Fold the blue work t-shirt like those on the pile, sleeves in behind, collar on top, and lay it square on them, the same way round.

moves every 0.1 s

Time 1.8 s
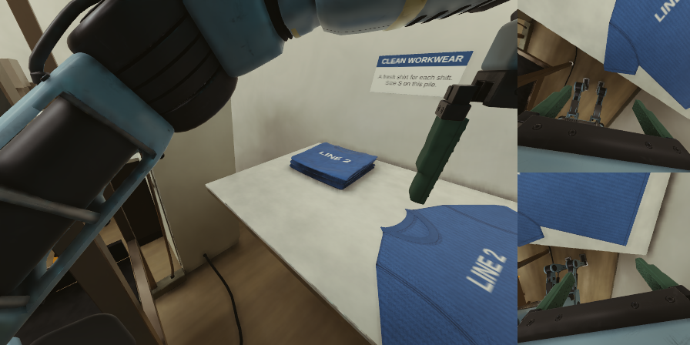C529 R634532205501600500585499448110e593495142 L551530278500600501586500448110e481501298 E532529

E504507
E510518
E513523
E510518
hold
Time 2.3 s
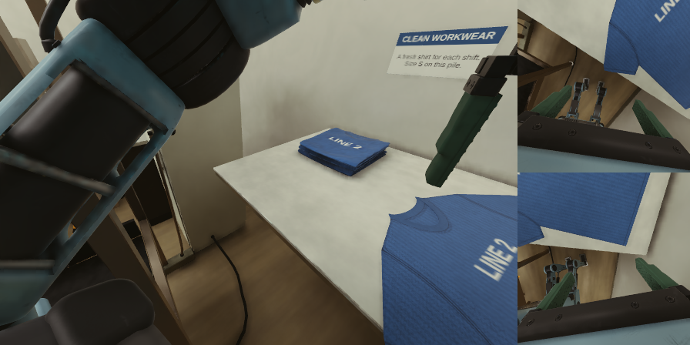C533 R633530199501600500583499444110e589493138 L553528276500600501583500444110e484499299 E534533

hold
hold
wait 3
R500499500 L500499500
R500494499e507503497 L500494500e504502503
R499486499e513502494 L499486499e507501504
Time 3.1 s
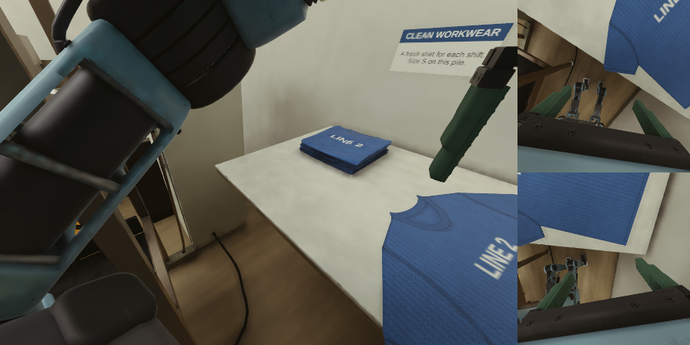C534 R633530199501600500583499444110e590495137 L553527276500600501583500444110e485501300 E534534

R500480499e513496495 L500479499e507495502
R500475500e510490498 L500474500501500500500e507490498
R500472500500500500500e508487500 L499472500e506487496
R500476500e506486500 L499477500e504486497
R500478500e504485499 L500479500e502484497
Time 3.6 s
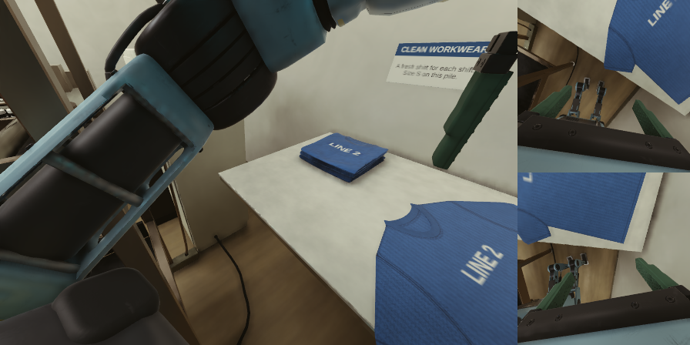C534 R634528201501600500582499443110e597501139 L555526278501600502583501444110e490506302 E534534

R500480500e504485499 L500480500e500482497
R500480500e504484500 L500480501e499481497
R500481501e504484500 L501481501e499481497
R501485501e505486499 L501485501e499482499
R501492501e506493499 L501493501499500500500e499488501
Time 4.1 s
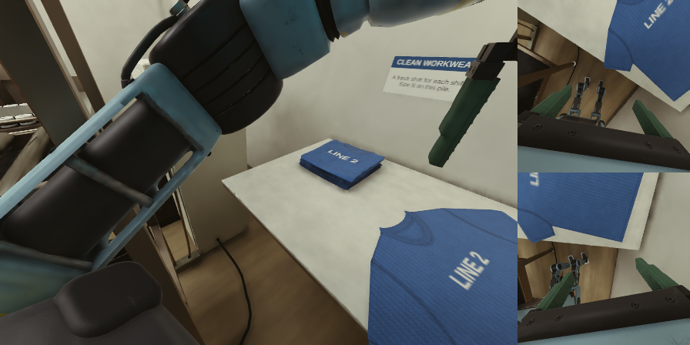C534 R636530204501600500582499443110e601505142 L557527281500600502583501444110e492509303 E534534

Re505499500
hold
R500500500
hold
R500499500500500500460
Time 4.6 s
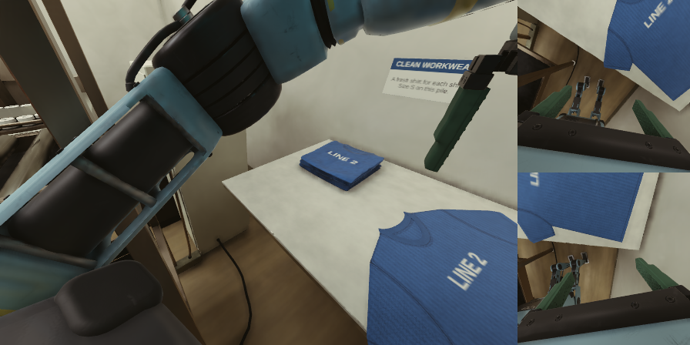C534 R636531205501600500582500443109e602506142 L557529281500600501583500444110e491509304 E534534

R498503510500504500460e496490506
R496508525500510500460e492478515
R494511535500513500460e494477522
R493512537500515500471
R493513538500515500500e503488526
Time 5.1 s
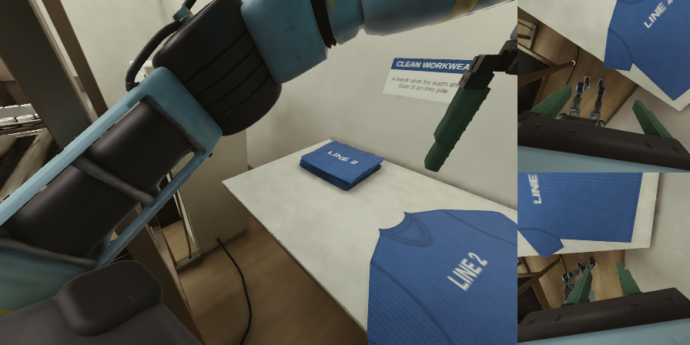C534 R634536219501600499569499428044e600497150 L557529281500600501583500444110e491509304 E534534

R494513537500515500500e504490528
R494513537501515500500e503490529
R494512538501515500500e506495529
R493512538501515500500e511501529
R494513537500515500500e513506528
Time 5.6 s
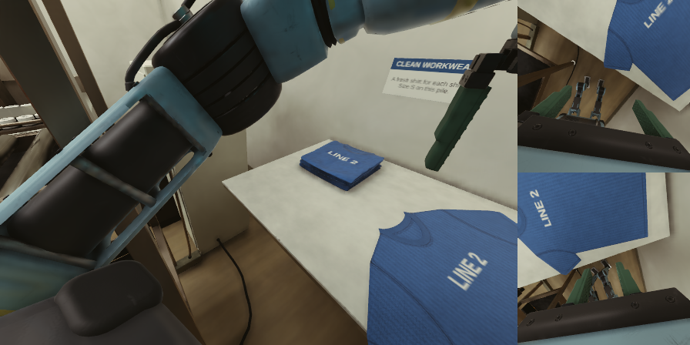C534 R630543239500600499547499412044e603493166 L557528281500600501583500444110e491508304 E534534

R494513537501515500500e513507529
R494513537501515500500e512508530
R494512537501514500500e511508531
R494513537500514500500e510510532
R493513537500515500500e509511533
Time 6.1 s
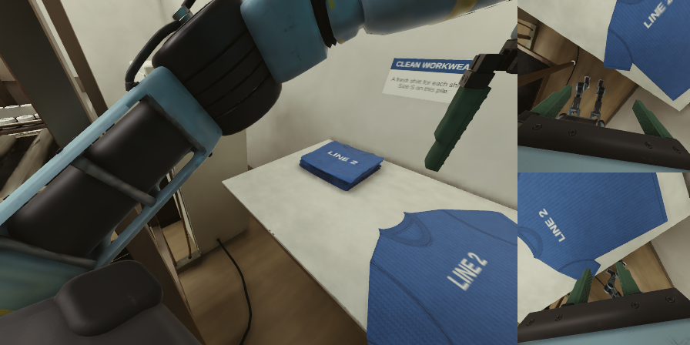C534 R627549257500600499524499403044e609498183 L557528281500600501583500444110e491508304 E534534

R493513537500515500500e507512533
R494512537501514500500e506513533
R494513537501514500500e505515533
R495510528501511500500e503512525
R498505513
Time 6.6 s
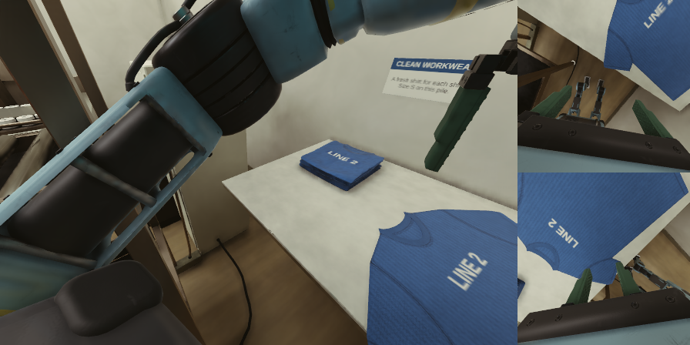C534 R624556276500600500498499400044e612504200 L557529281500600501583500444110e491508303 E534534

hold
hold
R500500499500500500500
hold
B501500499
B507499493
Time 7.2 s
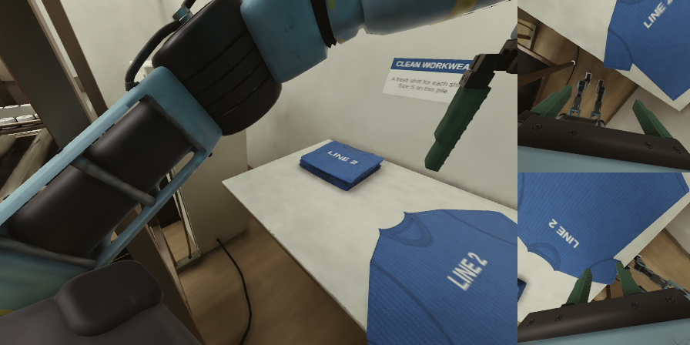C534 R624556277500600500498500400044e612505200 L557528281500600501583500444110e491508304 E534534

B519497482
B532495470
B543494459
B552492451
B559490444
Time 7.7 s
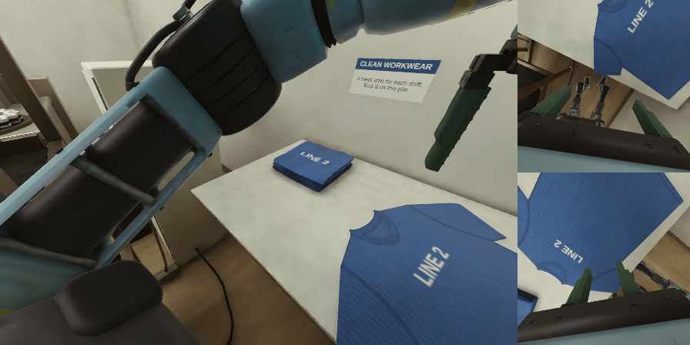C534 R624556277500600500498500400044e614505200 L557528281501600501583500444110e496508306 E534534

B562489440
B563489439
B562489440
B558490444
B552491450
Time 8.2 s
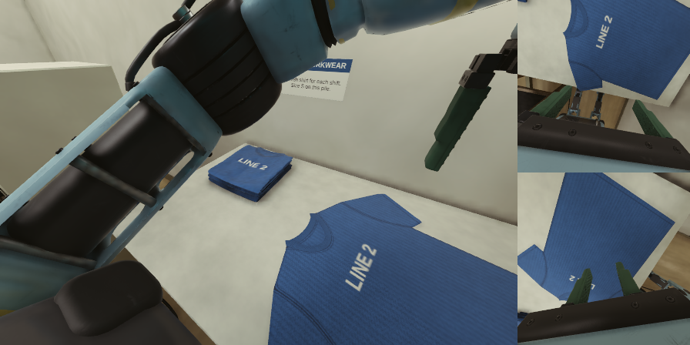C534 R624556277500600500498500400044e612505200 L557528281500600501583500444110e491508303 E534534

B543493458
B532495468
B520497480
B509499492
hold
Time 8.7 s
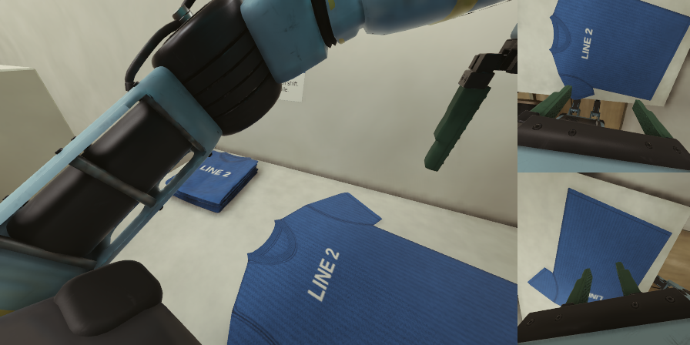C534 R624556277500600500498500400044e611505200 L557529281500600501583500444110e491508303 E534534

hold
hold
hold
hold
hold
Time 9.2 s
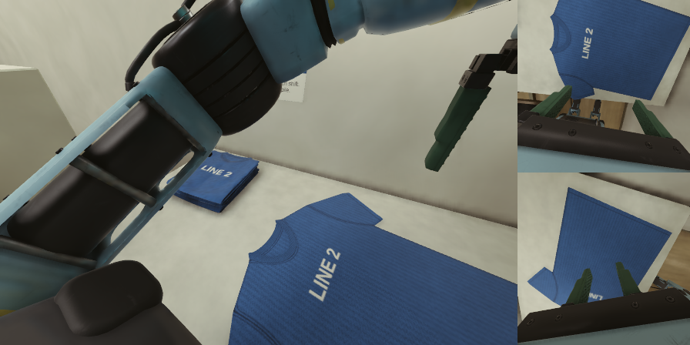C534 R624556277500600500498500400044e612505200 L557528281500600501583500444110e491508304 E534534

hold
E498501
E481504
E451511
E417519
E391526
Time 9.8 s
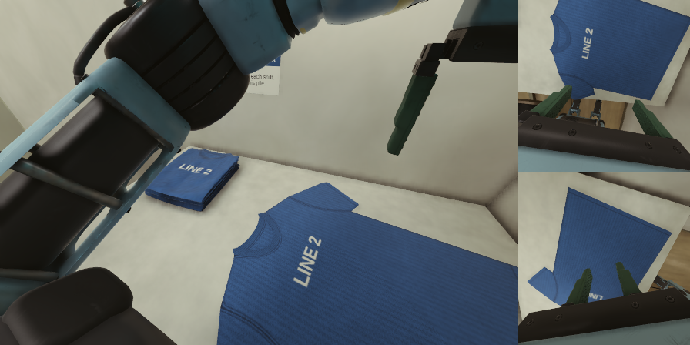C536 R614555296500600500514500401044e615504219 L548528290500600501591500458110e479508301 E525536

E382528
E391525
E419519
hold
hold
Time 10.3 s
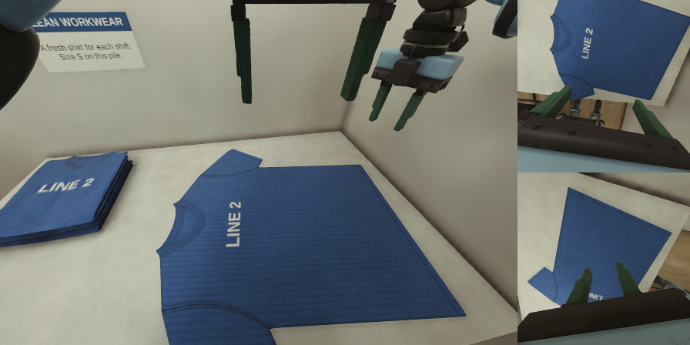C543 R567553344500600500561500421044e605501277 L512525306500600501600500508110e446505282 E496543

hold
hold
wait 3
B500501501
B502506504
B505514508
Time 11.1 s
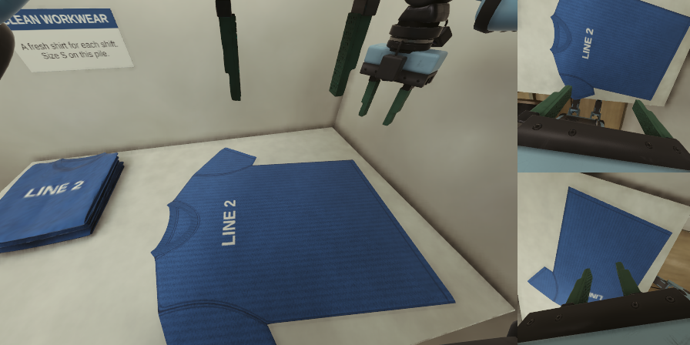C543 R564553345500600500563500422044e603501280 L510525306500600501599500510110e445505281 E494543

B508522512
B510527516
B511531519
B511533520
B511533519
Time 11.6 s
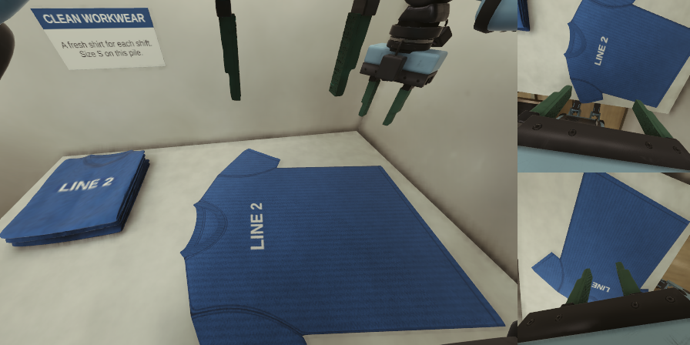C543 R564553345500600500563500422044e604501279 L510525306500600501599500510110e445505281 E494543

B511531518
B509526515
B507521512
B505514508
hold
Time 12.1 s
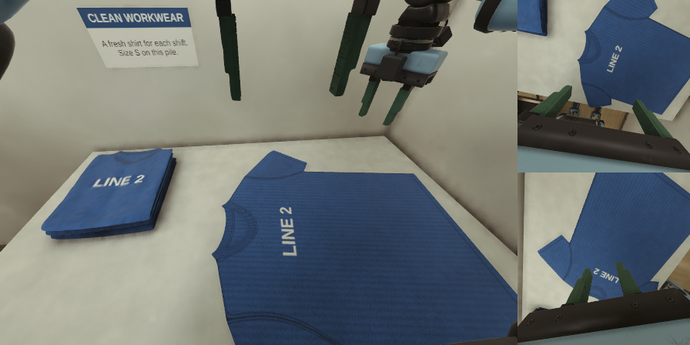C543 R564552345500600500563500422044e605501279 L510525306500600501599500510110e446505281 E494543

hold
hold
hold
hold
hold
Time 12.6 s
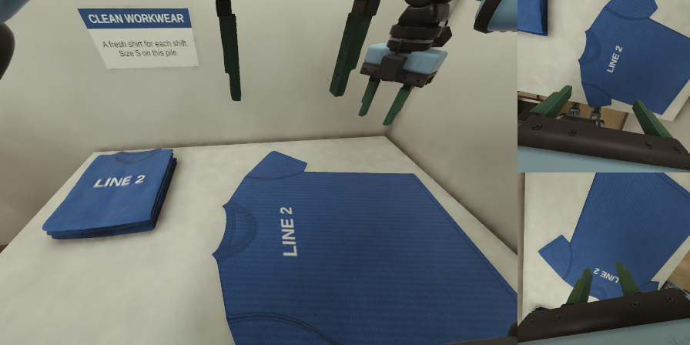C543 R564553345500600500563500422044e604501279 L510525306500600501599500510110e445505281 E494543

hold
hold
hold
hold
L498505503500498500460
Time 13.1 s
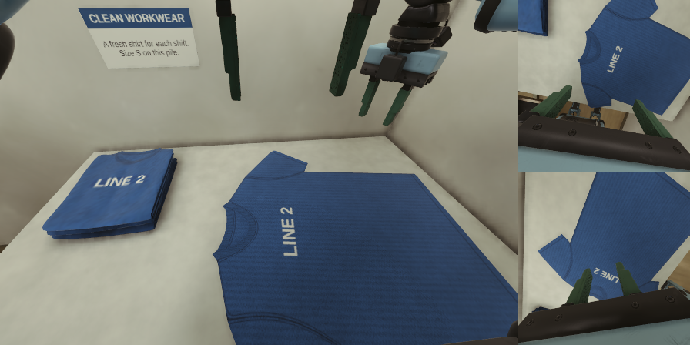C543 R564553345500600500563500422044e604501279 L510525306500600501599500511110e445505281 E494543

L497511506500495500460e494500501
L495518511500491500460e490497499
L494522514500488500466e488496498
L492528517500485500500e488503502
L491531519500483500500
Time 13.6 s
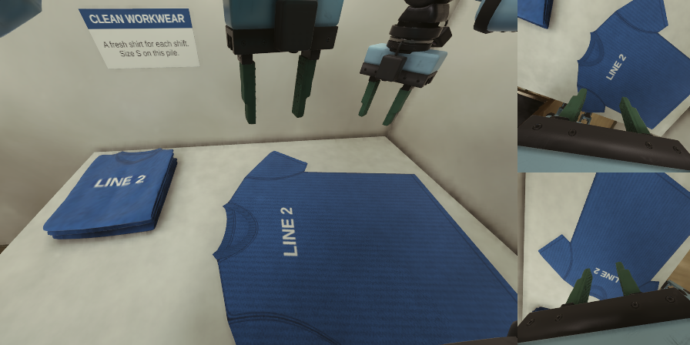C543 R564553345500600500563500422044e604501279 L507537314499600501595500531061e440505282 E494543

L490534521500483500500
L490533521500483500500
L490533520500483500500
L490533520500483499500
L491533520500483500500
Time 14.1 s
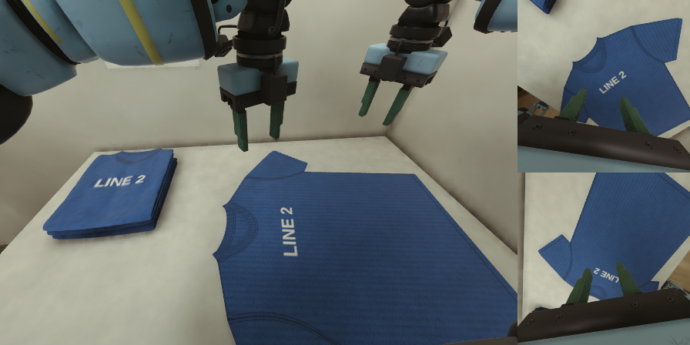C543 R564553345500600500563500422044e604501279 L501555324500600500580500559061e436514286 E494543

L491533520500483500500
L491533520500483500500
L490533520500483500500
L490533520500483500500
L490534520500483500500e499514504
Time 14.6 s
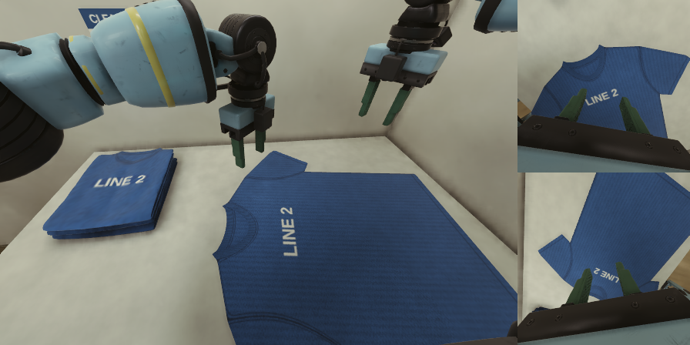C543 R564553345500600500563500422044e604501279 L496573335500600500558500582061e434523289 E494543

L490533520501483500500
L490533520501483500500
L490533521500483500500
L490534521500483500500
L491533520500483500500
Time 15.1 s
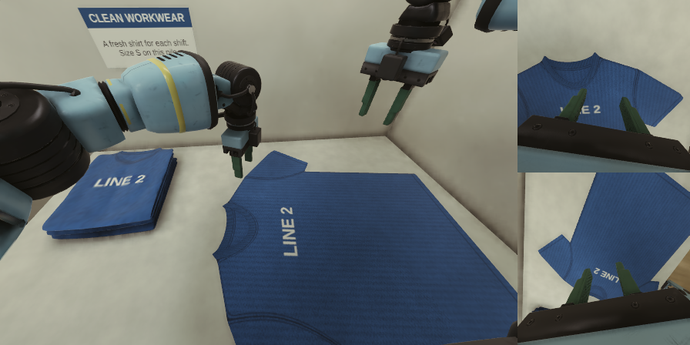C543 R564552345500600500563500422044e604501279 L491590346500600500529500596061e435532291 E494543

L491533519500483500500
L491530518500485500500
L492526516501487500500
L495519512501490500500
L496513508500493500500
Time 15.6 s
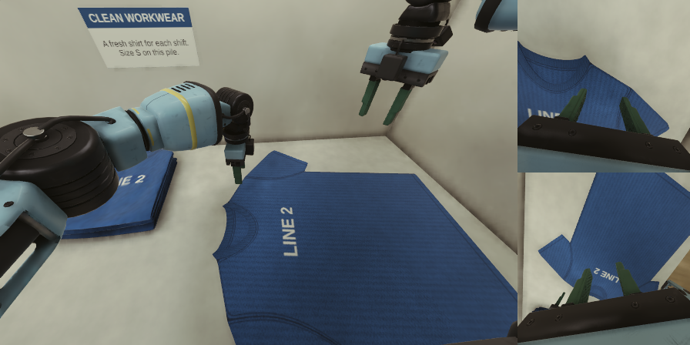C543 R564552345500600500563500422044e604501279 L487604354500600500505500600061e440542293 E494543

L498507504500496500500
hold
hold
hold
hold
R502500500
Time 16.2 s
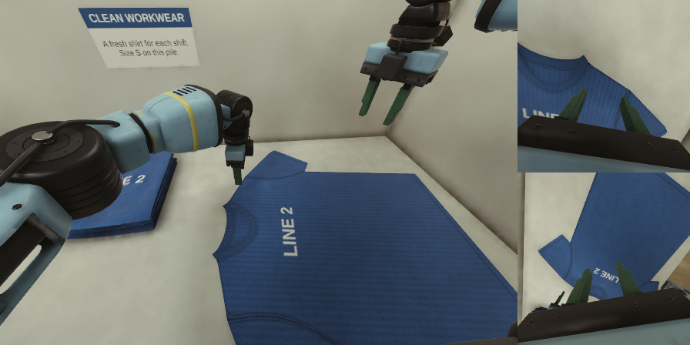C543 R564552345500600500563500422044e604501279 L487605355500600500503500600061e441543293 E494543

R508498499500502499500
R516496497501504498500
R525494495502505498500
R533493493502507497500
R540492490501509496500
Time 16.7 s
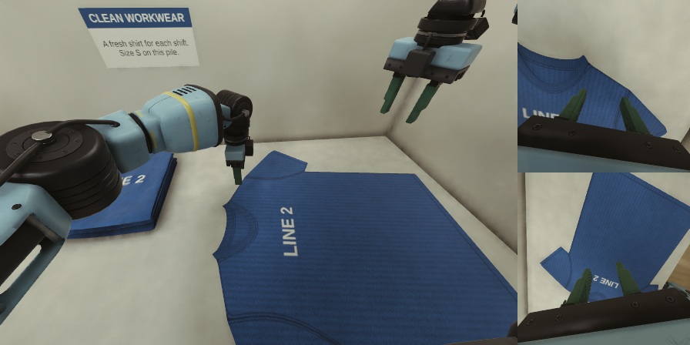C543 R577550343504600502555500416044e610501275 L487605355500600500503500600061e441543293 E494543

R545492487501511496500e521497477
R550493483502512497500e524498473
R554495479502513497500e527502470
R555499474501513497500e529507469
R554503472500514497500e529511468
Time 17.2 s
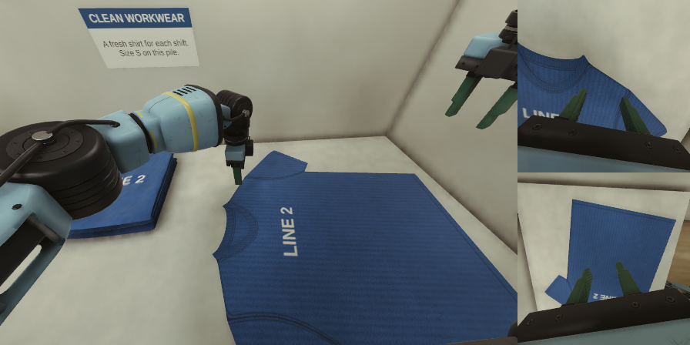C543 R604547332510599503534500406044e623502260 L487605355500600500503500600061e441543293 E494543

R552509469499514498500e529516468
R547514468499513500500e528521468
R541519467499513501500e527526469
R535525468498512501500e525531472
R527530470497510502500e523536476
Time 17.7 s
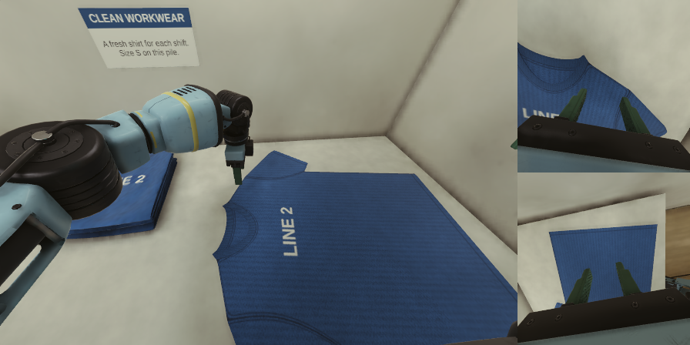C543 R627557315509600499511498401044e638514243 L487605355500600500503500600061e441543293 E494543

R517533474497508503500e519538482
R508535479498506503500e516541485
R500536484498504503500e512542491
R492534489498502503500
R486532493498500503500
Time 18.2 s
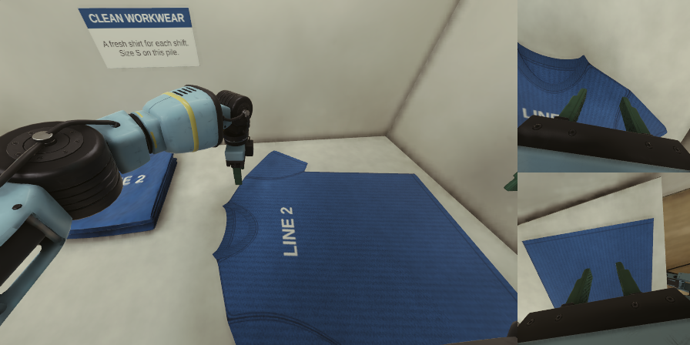C543 R628575306503600495504495400044e646537236 L487605355500600500503500600061e441543293 E494543

R481529497499499503500e502539507 Le501500500
R476526501500497502500e499535509
R474521503500496501500e497531512
R472516506501496501500e494528518
R473512507502496501500
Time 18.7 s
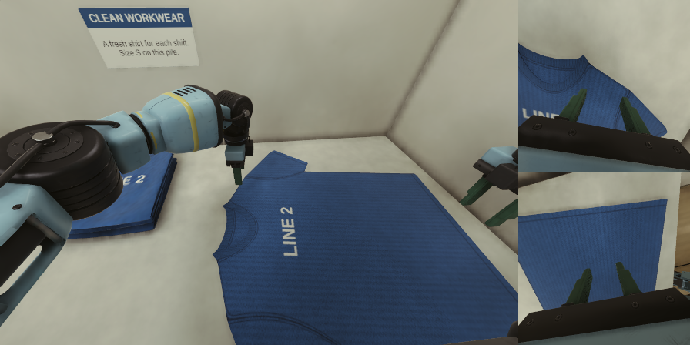C543 R614587307500600496509496401044e645555242 L487605355500600500503500600061e441543293 E494543

R474510507502495501500
R476507506502496500500
R479505505502496500500e493512514
R484502504502497500500e495507510
R488501504501498500500e496506508
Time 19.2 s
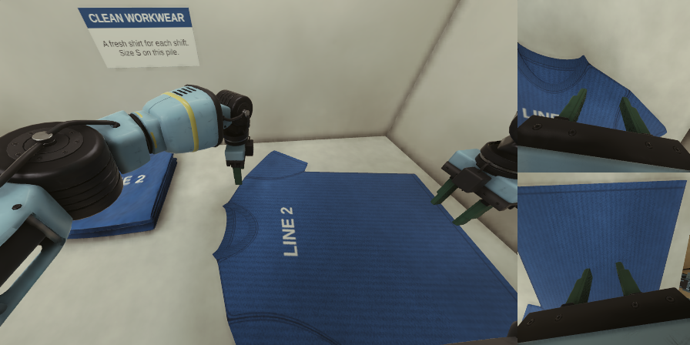C543 R603590310500600500516500401044e642564250 L487605355500600500503500600061e441543293 E494543

R492501502501498500500
R496501501
hold
hold
R501500501500500500517
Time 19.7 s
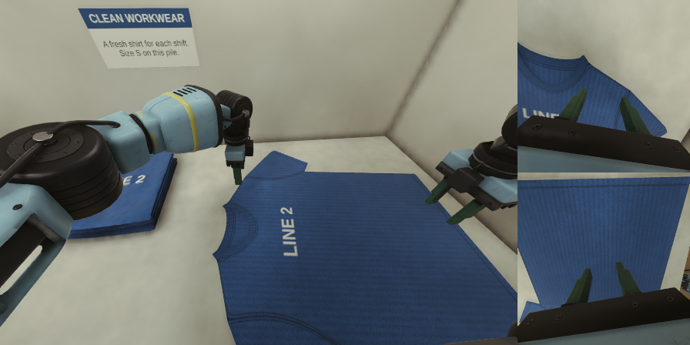C543 R602590311500600500518500402044e641565251 L487605355500600500503500600061e441543293 E494543

R505502505500501500500e501496500 L500501500
R509505509500502500500e502492499 L501502500
R512507514500503500500e501492501 L501503500
R515508517500503500500e500494503 L502504500
R518510520500504500500e499495505 L502506500
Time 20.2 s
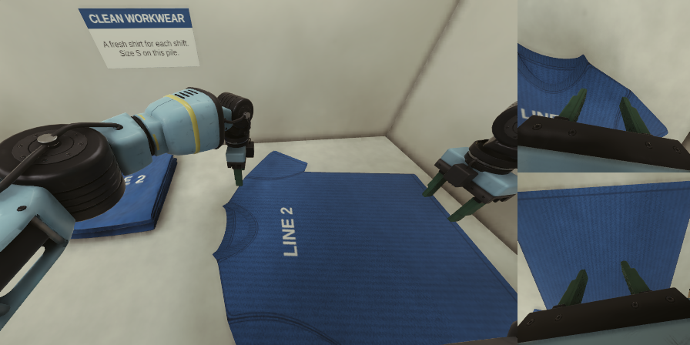C543 R608593317500600500513500401061e641563252 L487607355500600500503500600061e441544293 E494543

R520511523500505500500e498498506 L502506500
R521511525500505500500 L502506500
R522512525500505500500 L503507500
R522512525501505500500 L503506500
R522513525501505500500 L502506500
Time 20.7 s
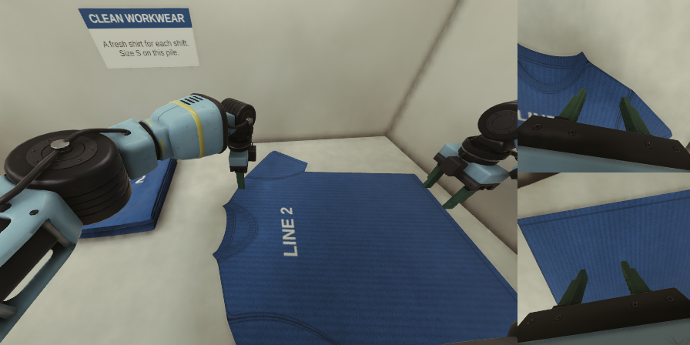C543 R619600330499600500504500400061e638565258 L489610355500600500503500600061e443546293 E494543

R522513525500505499500 L502506500
R522513524500505499500 L502507500
R522515523501504500500 L502507500
R522517522501503500500 L502507500
R522518520 L501507500
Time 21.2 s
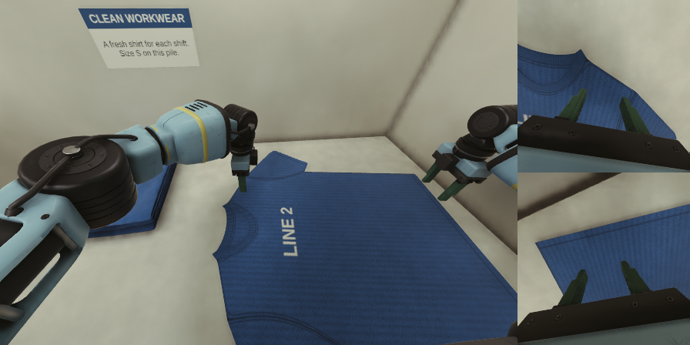C543 R631608343499600499496499400061e632568267 L490614355500600500503500600061e444548293 E494543

R521519518 L500508500
R518519515 L499508500
R516517513 L500507500
R513513511 L500505500
R511510509 L500504500
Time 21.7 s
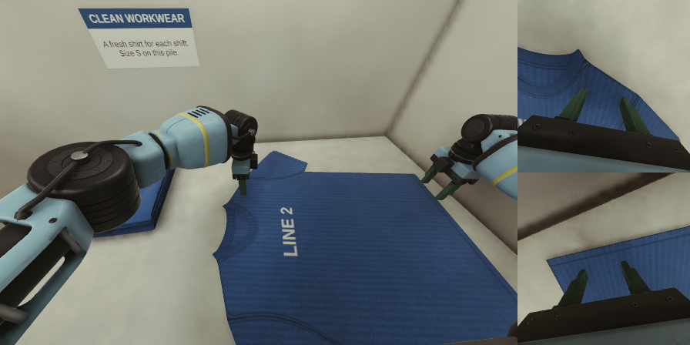C543 R640616349500600500497499400061e627569274 L490617355500600500503500600061e445550293 E494543

R506506504
L500501500
R500500500
hold
L500501500
R499504501 L500504500
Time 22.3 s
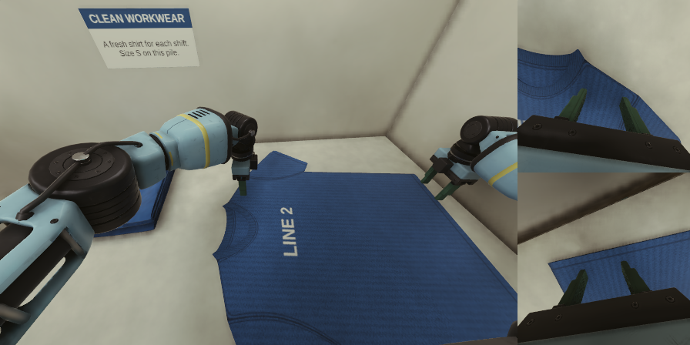C543 R641618350500600500497500400061e625569275 L490618355500600500503500600061e445551293 E494543

R500507501 L500507500
R500509501 L500508500
R500509501 L500509500
R500509501 L500509500
R500508501 L500509500
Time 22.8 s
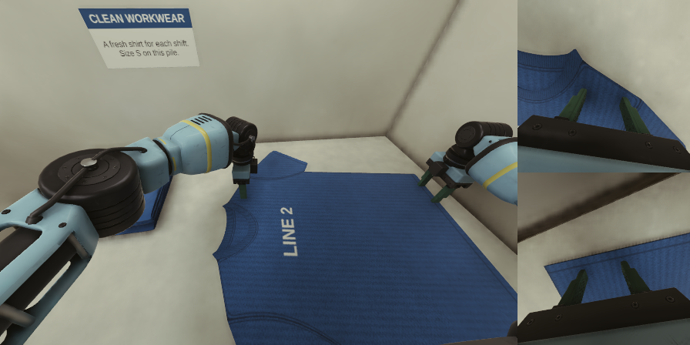C543 R641622351500600500497500400061e624571276 L490622355500600500503500600061e446553293 E494543

R500509501 L500508500
R499509500 L500508500
L500505500
R500501500
L500503500
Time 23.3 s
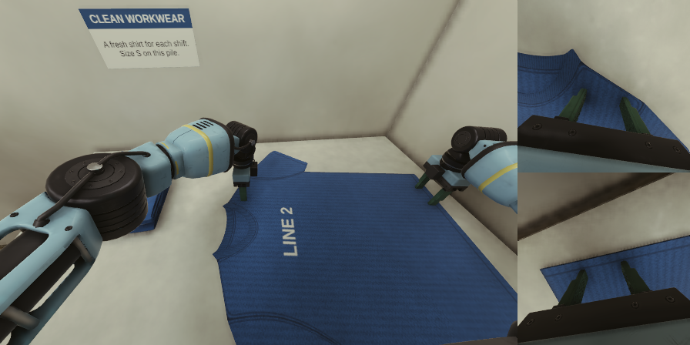C543 R641625351500600500497500400061e624572276 L490625355500600500503500600061e446555293 E494543

hold
R500501500500500500497 L500503500500500500497
L500502500
R500502501500500500497 L500502500500500500497
hold
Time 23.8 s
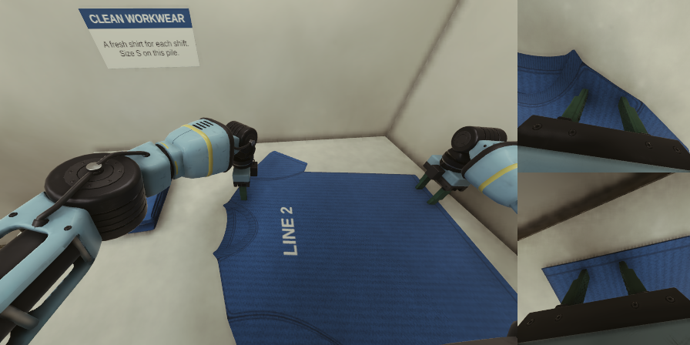C543 R641625351500600500497500400055e624572276 L490624355500600501503499600056e446555293 E494543

R500502500500500500497 L500502500499500500497
hold
R500502500499500500497 L500502500500500501497
hold
R500502501500500500497 L500502500500500500497
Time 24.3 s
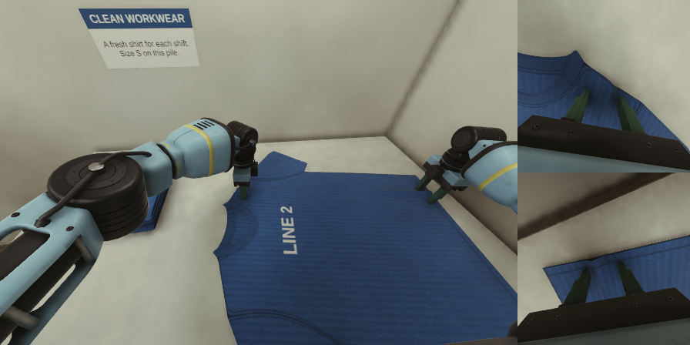C543 R641625351500600500497500400046e624572276 L490624355500600500503500600047e447555293 E494543

hold
R500502500500500500497 L500502500500500500497
hold
R500502500499500500497 L500502500500500500497
hold
